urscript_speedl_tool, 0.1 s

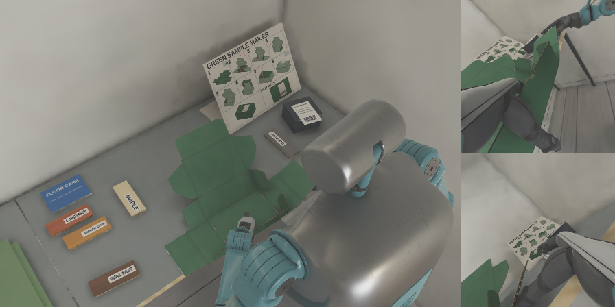R 297 1302 1039, -98 -9 17, 18 -21 96, 96, tips 14 -13 123, 21 104 125, 3 106 126. L 68 1352 807, 2 99 13, -14 13 -98, 96, tips 16 7 123, 21 -106 124, 4 -107 125. Base. Camera 2181, 1 75 66, 100 -1 0

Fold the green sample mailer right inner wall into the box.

speedl(in_tool([0.090, 0.004, 0.093, 0.17, -0.02, 0.27]), a=5) # right
rq_move(0) # right
set_thumb([0.000, 0.000, 0.000]) # right
set_index([0.000, 0.000, 0.000]) # right
set_middle([0.000, 0.000, 0.000]) # right
speedl(in_tool([0.000, 0.000, 0.000, 0.00, 0.00, 0.00]), a=5) # left
rq_move(0) # left
set_thumb([0.000, 0.000, 0.000]) # left
set_index([0.000, 0.000, 0.000]) # left
set_middle([0.000, 0.000, 0.000]) # left
set_base([0.000, 0.000, 0.00])
